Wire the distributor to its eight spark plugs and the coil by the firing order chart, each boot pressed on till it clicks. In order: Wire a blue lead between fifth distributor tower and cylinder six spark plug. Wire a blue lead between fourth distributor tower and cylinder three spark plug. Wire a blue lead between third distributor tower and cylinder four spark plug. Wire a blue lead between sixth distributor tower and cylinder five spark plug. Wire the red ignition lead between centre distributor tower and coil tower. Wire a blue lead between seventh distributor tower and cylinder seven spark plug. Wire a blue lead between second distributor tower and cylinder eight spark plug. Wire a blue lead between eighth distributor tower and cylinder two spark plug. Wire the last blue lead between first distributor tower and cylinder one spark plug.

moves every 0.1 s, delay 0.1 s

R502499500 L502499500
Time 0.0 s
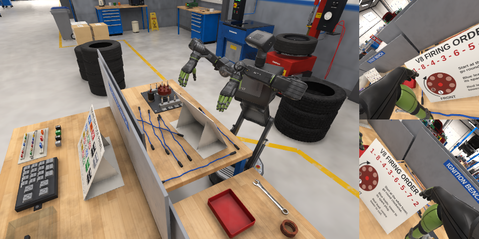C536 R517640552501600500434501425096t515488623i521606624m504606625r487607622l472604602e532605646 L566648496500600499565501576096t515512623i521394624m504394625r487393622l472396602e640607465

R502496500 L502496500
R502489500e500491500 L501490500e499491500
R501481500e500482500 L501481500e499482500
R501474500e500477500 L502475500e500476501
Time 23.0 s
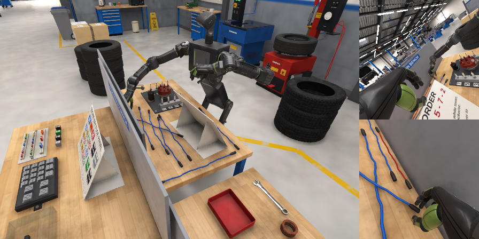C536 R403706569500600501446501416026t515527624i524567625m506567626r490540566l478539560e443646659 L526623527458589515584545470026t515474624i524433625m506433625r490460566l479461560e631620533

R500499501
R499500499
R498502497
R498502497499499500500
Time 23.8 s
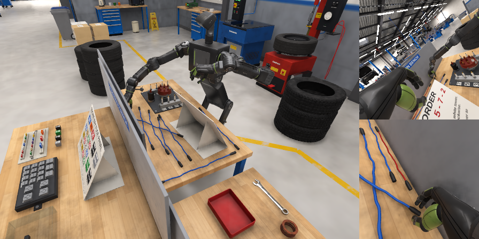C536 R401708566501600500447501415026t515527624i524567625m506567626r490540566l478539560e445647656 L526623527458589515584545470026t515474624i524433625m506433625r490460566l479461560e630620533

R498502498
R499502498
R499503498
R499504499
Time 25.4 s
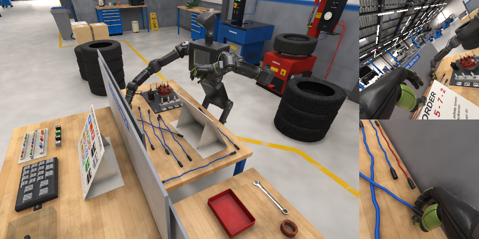C536 R400715564500600500447500415026t515527624i524567625m506567626r490540566l478539560e448650650 L526623527458589515584545470026t515474624i524433625m506433625r490460566l479461560e631620533

R500499501
hold
hold
hold
R500500502t501505500i500496500m500494500
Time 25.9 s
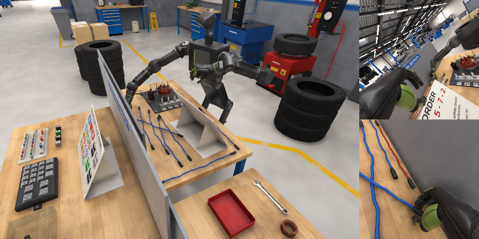C536 R400715564500600500447500415026t515526624i524567625m506567626r490540566l478539560e448650650 L526623527458589515584545470026t515474624i524433625m506433625r490460566l479461560e630620533

R500501502500499499500
R500501501t500506500i500496500m500494500
Rt500505500i500496501m500494500
Rt500505500i500496501m500494500
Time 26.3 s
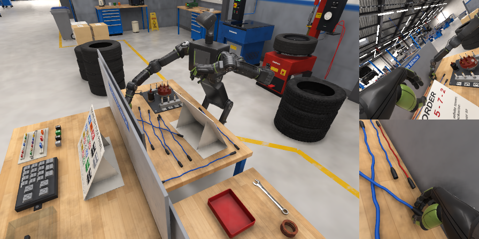C536 R400715564501600501448501414017t515530625i524563625m506561626r490540566l479539560e448649649 L526623527457589515584545470026t515474624i524433625m506433625r490460566l479461560e630620533

Rt500506500i500494500m500494500
Rt500501499i499493499m500500499
Ri499493499
Rt500507498i499498499m500496498
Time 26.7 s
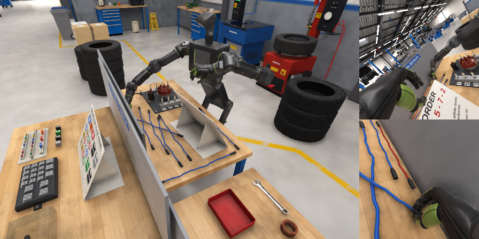C536 R400715564501600501448501414013t515530625i524557626m506558626r490540566l479539560e449649649 L526623527458589515584545470026t515474624i524433625m506433625r490460566l479461560e630620532

Rt501515496i499496498m500492497r500500498l500500498
Rt502523494i498493497m499489496r500500497l501500497
Rt503524492i498491496m499489495r500500497
Rr500500497l501501497
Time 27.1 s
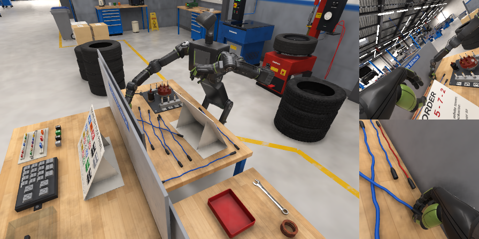C536 R400715564501600501448501414010t515532625i524557625m507557626r490540564l479539558e449649649 L526623527458589515584545470026t515474624i524433625m506433625r490460566l479461560e630620532

Rr500500497
R500497502t502522493r500500497l500500498 L498499501499501501500
R500488502m499488495r500500497l500500498 L496498502496502503500
R501477503499501500500 L493498503494503505500
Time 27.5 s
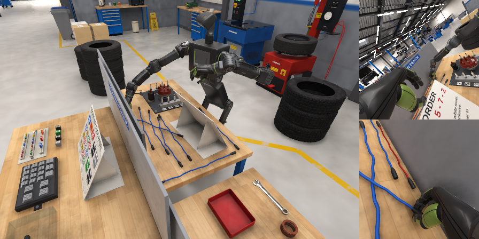C536 R400714564501600501448501414010t515532625i523557625m507557626r490540560l479540555e448649649 L525623527457589514583546469026t515474624i524433625m506433625r490460566l479461560e630620532

R503468504499502500500r500501497l500501498 L492498503492503506500
R505461505499503500500 L491498503491504507500
R507454505499504500500 L490498503490505508500
R508449506500505500500m499488494r499501499l500501499 L488498503490505508500
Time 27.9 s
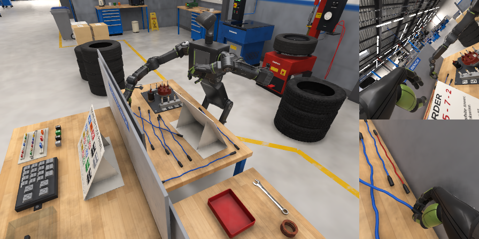C536 R401700565500600500445500416010t515532625i523557625m507557626r490541557l478541552e444645655 L521622527449586507577549459026t515474624i524433625m506433625r490460566l479461560e629620532

R509447507500506500500e490476511 L488497502489505509500
R510446508499507501500 L488498502489506509500
R511445509499507501500r500502499 L488498502489506509500
R511445508499507500500 L487498502489506509500
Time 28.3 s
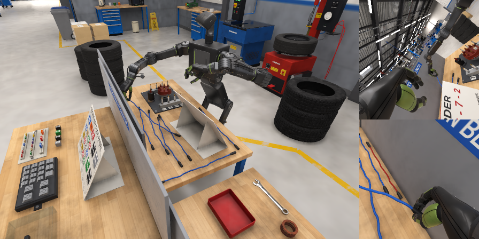C536 R404681567499600499438498421010t515532625i523557625m507557626r490542556l478542551e440636661 L516621527440580499568550447026t515474624i524433625m506433625r490460566l479461560e627622531

R511446508499507500500 L487498502489505509500
R511445508499507500500 L488499502488505509500
R511445508500507500500e499474497 L488499502488505510500
R511445508500507500500e499472497 L488498502489506510500
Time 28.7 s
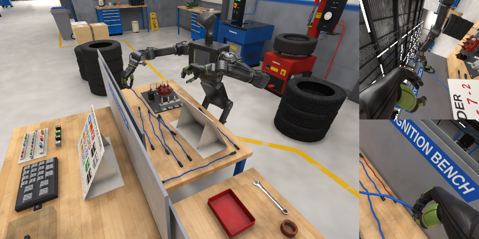C536 R409655570498600497429496430010t515532625i523557625m507557626r490543556l478542551e438627663 L510621527428569491555548431026t515474624i524433625m506433625r490460566l479461560e624624529

R511446507499507500500e501473494 L487498501489506509500
R511447508499507500500e502474493 L487500501489506508500e488506495
R511444508499507500500 L488497502488505509500e488503496
R511446508499507500500 L488498502489505509500
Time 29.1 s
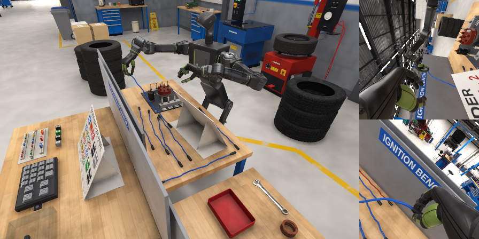C536 R413632573496600496422495438010t515532625i523557625m507557626r490543556l478542551e438615661 L503620527419557487542542419026t515474624i524433625m506433625r490460566l479461560e619626528

R511446508497506499500 L487500501489506509500
R511447507494506498500 L487498501489506510500
R511450507491506496500 L487499502489505510500
R511451506489505495500t501522492i499491497e505479500 L487499501489505509500
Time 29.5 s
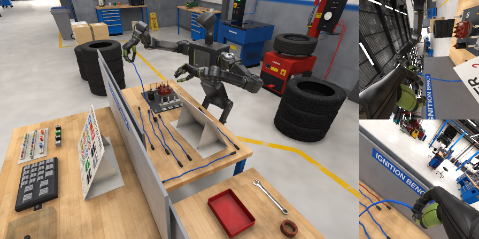C536 R417612575497600492417493445010t515532625i523557625m507557626r490543556l478542551e441604658 L498619527411544486531534411026t515474624i524433625m506433625r490460566l479461560e614630526

R511451506486504494500e504481503 L487499501488506509500
R512452505484504492500 L487499501488506509500
R511454505483504492500i498492497m499487493 L487499501488505509500
R512453504482503492500 L486499501489505509500
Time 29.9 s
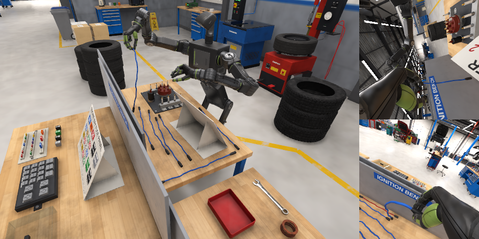C536 R422591576505596472412491453010t515532625i524556625m507557626r490543556l478542551e443596659 L492619526405529488519521404026t515474624i524433625m506433625r490460566l479461560e608634525

R512453505482503492500 L485499501490505508500
R512454505483503492500 L484499501491504507500
R513454504483504492500 L483499501492504506500
R513455504483504492500e506486501 L482500500494503505500
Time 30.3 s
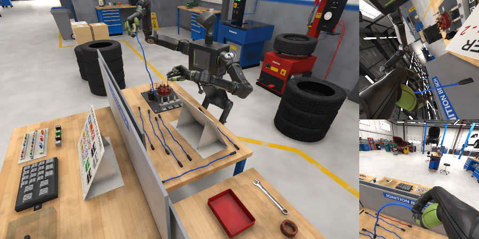C536 R427571576513585448409490460010t515532625i524556625m508557625r490543556l478542551e444591660 L486618526402516491510508401026t515474624i524433625m506433625r490460566l479461560e600638525

R512457504483503493500 L481500500495502504500
R511461504485503494500 L482500501496501503500e480500500
R509467504487503494500 L484500501e483498500
R508474503490502495500 L487500500499501501500e485498500
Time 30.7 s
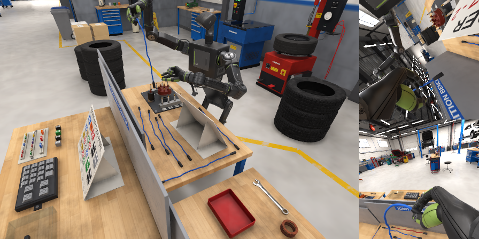C536 R433551576518567428406492468010t515532625i524556625m508557625r490543556l478542551e447586660 L476618526401509494506501400026t515474624i524433625m506433625r490460566l479461560e591640525

R506482502493501497500 L491500501
R504489501496501499500 L495499501
L498499501
R501498502499500500500
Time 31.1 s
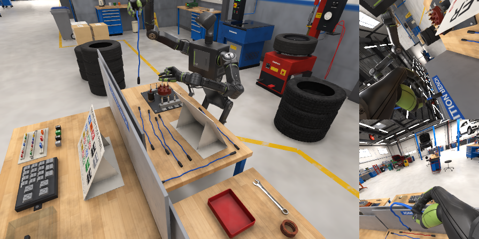C536 R434544576519559422405493471010t515532625i524556625m507556625r490543556l478542551e448583659 L473619526400509495505500400026t515474624i524433625m506433625r490460566l479461560e586639525

hold
hold
hold
hold
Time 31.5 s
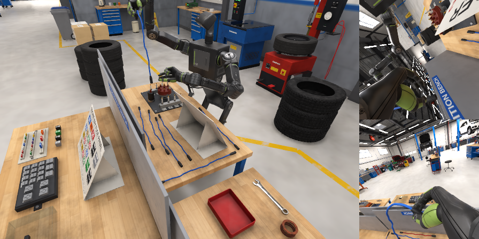C536 R434544576519559421405492471010t515532625i524556625m508556625r490543556l478542551e448583660 L473619526401509495505500400026t515474624i524433625m506433625r490460566l479461560e586639525

hold
hold
Ri499493498m498487493
hold
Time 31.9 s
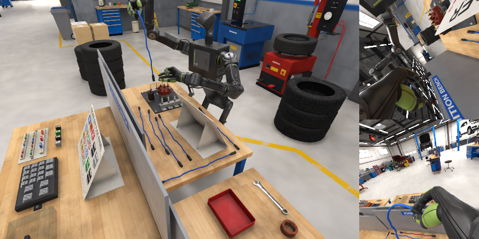C536 R434544576519559421405492471010t515532625i524556625m507557625r490543556l478542551e448583660 L473619526401509495505500400026t515474624i524433625m506433625r490460566l479461560e586639525

hold
hold
hold
hold
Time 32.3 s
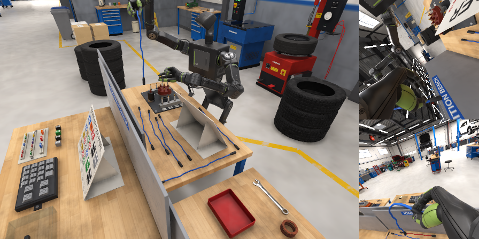C536 R434544576519559421405492471010t515532625i524556626m507556625r490543556l478542551e448583660 L473619526401509495505500400026t515474624i524433625m506433625r490460566l479461560e586639525

hold
hold
hold
hold
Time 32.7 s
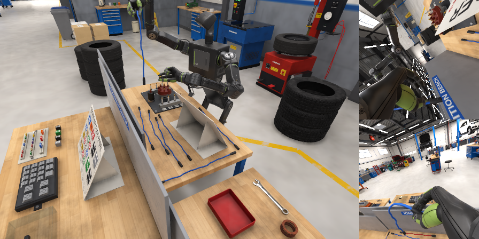C536 R434544576519559421405492471010t515532625i524556626m507556625r490543556l478542551e448583660 L473619526401509495505500400026t515474624i524433625m506433625r490460566l479461560e586639525

hold
hold
hold
hold
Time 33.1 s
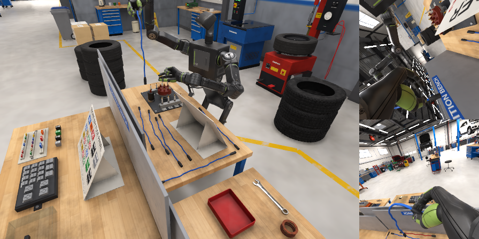C536 R434544576519559421405492471010t515532625i524556626m507556625r490543556l478542551e448583660 L473619526401509495505500400026t515474624i524433625m506433625r490460566l479461560e586639525

hold
hold
hold
hold
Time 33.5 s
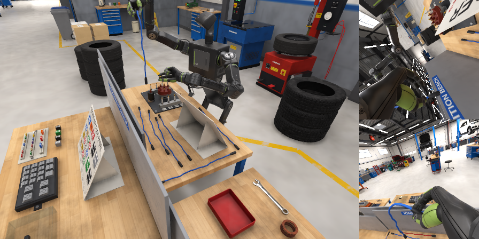C536 R434544576519559421405492471010t515532625i524556626m507556625r490543556l478542551e448583660 L473619526401509495505500400026t515474624i524433625m506433625r490460566l479461560e586639525

hold
hold
hold
hold
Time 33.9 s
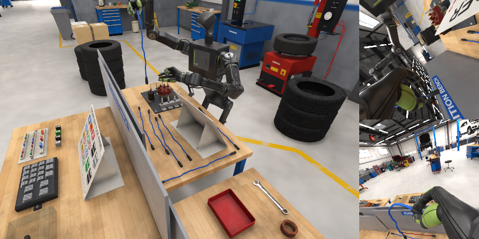C536 R434544576519559422405492471010t515532625i524556626m507556625r490543556l478542551e448583660 L473619526401509495505500400026t515474624i524433625m506433625r490460566l479461560e586639525

hold
hold
hold
hold
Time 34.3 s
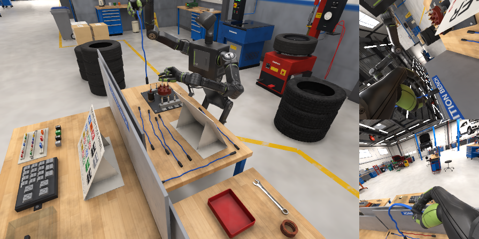C536 R434544576519559422405492471010t515532625i524556626m507556625r490543556l478542551e448583660 L473619526401509495505500400026t515474624i524433625m506433625r490460566l479461560e586639525

hold
hold
hold
Rt502522493m498486493
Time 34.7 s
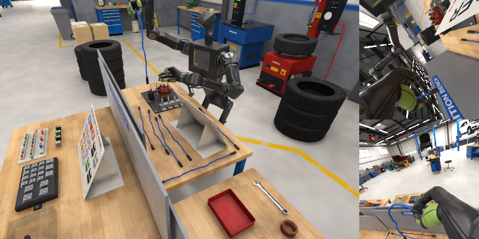C536 R434544576519559421405492471010t515532625i524556626m507556625r490543556l478542551e448583660 L473619526401509495505500400026t515474624i524433625m506433625r490460566l479461560e586639525

hold
hold
hold
hold
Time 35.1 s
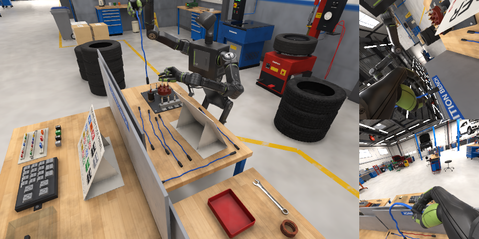C536 R434544576519559421405492471009t516532625i524557626m506556625r490543556l478542551e448583660 L473619526401509495505500400026t515474624i524433625m506433625r490460566l479461560e586639525

hold
hold
hold
hold
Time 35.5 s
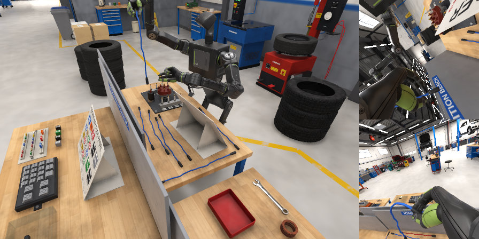C536 R434544576519559422405492471009t516532625i524557626m506556625r490543556l478542551e448583660 L473619526401509495505500400026t515474624i524433625m506433625r490460566l479461560e586639525

hold
hold
hold
Rt500522492m499488493
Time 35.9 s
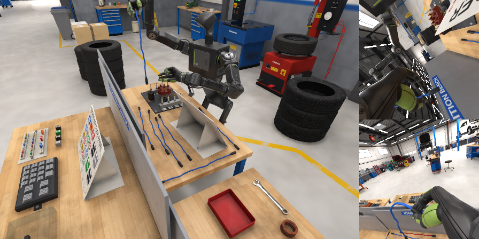C536 R434544576519559422405492471009t516532625i524557626m506556625r490543556l478542551e448583660 L473619526401509495505500400026t515474624i524433625m506433625r490460566l479461560e586639525

hold
hold
Rm500489494
hold
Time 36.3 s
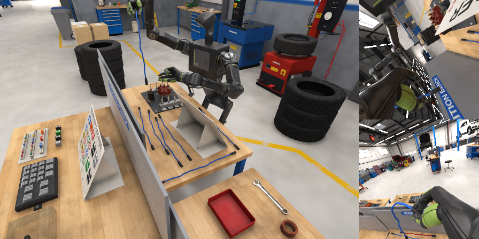C536 R434544576519559422405492471009t516532625i524557626m505556625r490543556l478542551e448583660 L473619526401509495505500400026t515474624i524433625m506433625r490460566l479461560e586639525

hold
hold
hold
hold
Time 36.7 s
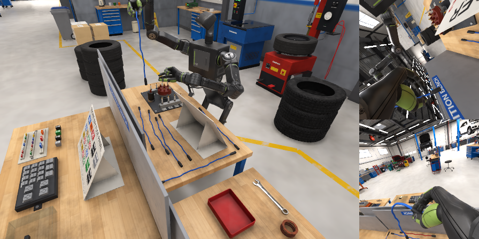C536 R434544576519559422405492471009t516532625i524557626m505556625r490543556l478542551e448583660 L473619526401509495505500400026t515474624i524433625m506433625r490460566l479461560e586639525

hold
hold
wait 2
Rt499522492m500489495 L499499502t500501500i500499500m500498500
L490501503498500499500t500502500i500498500
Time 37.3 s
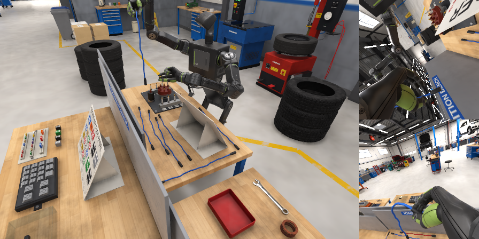C536 R434544576519559422405492471009t516532625i524557626m505556625r490543556l478542551e448583660 L473619526401509495505500400026t515474624i524433625m506433625r490460566l479461560e586639525

L479504505496501498500
L471506507495502497500
L468507507494502497500
L472505505496501498500
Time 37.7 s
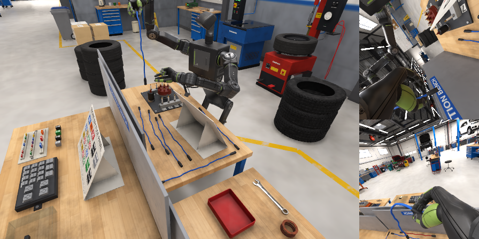C536 R435544576519559422405492471009t515532625i524557626m506556625r490543556l478542551e448583660 L465621527401511496504496400030t515476624i524431625m506431625r490460566l479461560e578638526

L478503503498501499500
L483501502
L486501501499500500500
R502499501 L490501501
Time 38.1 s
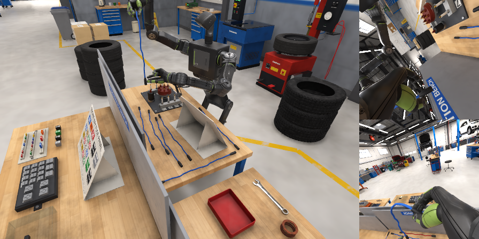C536 R434544576519559421405492471009t515532625i524557626m506556625r490543556l478542551e448583660 L454623528401513497502492400030t515476624i524431625m506431625r490460566l479461560e567636528

L493500501
hold
hold
hold
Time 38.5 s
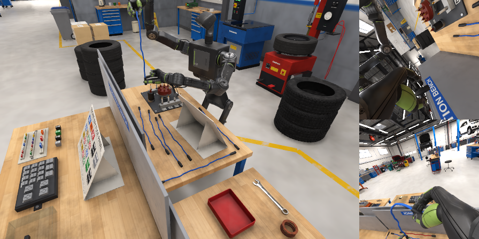C536 R434544576519559421405492471009t515532625i524557626m506556625r490543556l478542551e448583660 L450623528401513497502491400030t515476624i524431625m506431625r490460566l479461560e563636529

hold
hold
L501499500
L502499500
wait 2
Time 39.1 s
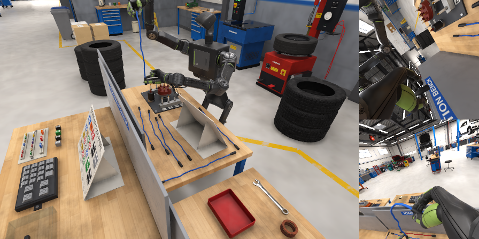C536 R434544576519559421405492471009t515532625i524557626m506556625r490543556l478542551e448583660 L450623528401513497502491400030t515476624i524431625m506431625r490460566l479461560e563636529

hold
Lt500494500i500505500m500505500
hold
Lt500495500i500505500m500505500
Lt500496500i500505500m500505500
Lt500496500i500505500m500505500
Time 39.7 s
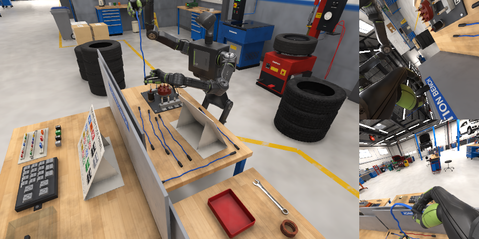C536 R434544576519559421405492471009t515532625i524557626m506556625r490543556l478542551e448583660 L450623528401513497502491400021t515471624i524435625m506436625r490460566l479461560e564636529

Lt500496500i500505500m500505500
Lt500498500i500506500m500506500
Lt500496499i500502499m500502499
Lt501488496i499504498m500504497r500500498l500500498
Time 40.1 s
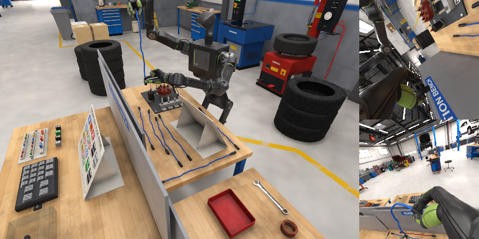C536 R434544576519559421405492471009t515532625i524557626m506556625r490543556l478542551e448583660 L450623528401513497502491400013t515469625i524441626m506441626r490460566l479461560e564636529

Lt502480493i498507497m500507496r500500497l500500497
Lt502480493i498509497m500508496
Li498510497m500510496r500500497l501500497
Lr500500497
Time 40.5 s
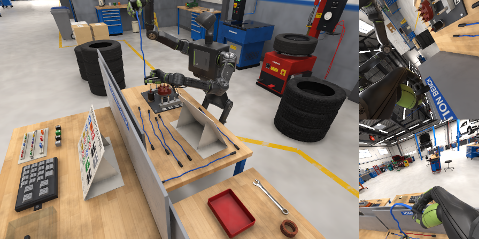C536 R434544576519559421405492471009t515532625i524557626m506556625r490543556l478542551e448583660 L450623528401513497502491400010t515466624i524440625m506441625r490460564l479461557e564636529

Ll501499498
Lr500500497l500500498
B497497496
Rt499521493i498492497m500488494 Lr499500497l500500498 B489490483
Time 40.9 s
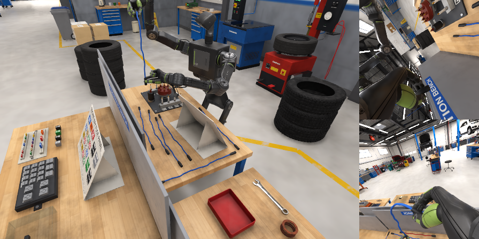C536 R434544576519559421405492471009t515532625i524557626m506556625r490543556l478542551e448583660 L450623528401513497502491400010t515466624i524441626m507441626r491460560l479460555e564636529

B478481465
B468473449
Lr500499499l500499499 B461467440
B458464435
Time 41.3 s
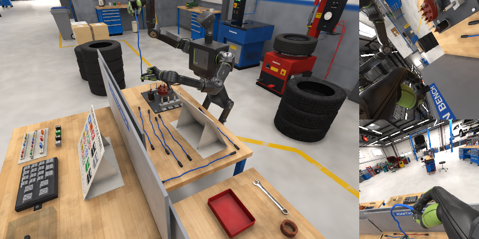C536 R429544596512559420402492480009t514532625i524556625m507556625r490543556l478542551e450584681 L441624547401513506493492401010t515466624i524441626m507441626r490460558l479460553e554636540

B460466438
Lr500499499l500499499 B466471447
B475479461
B486489478
